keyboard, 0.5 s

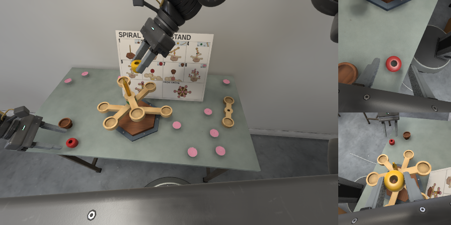R -95 250 353, -64 71 -30, -43 0 90, 36. L -414 466 201, 56 82 11, 18 0 -98, 58. Base. Head -4 55. Camera 1269, 0 82 57, 100 0 0

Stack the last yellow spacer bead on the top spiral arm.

R> a29 f3 s13 x35
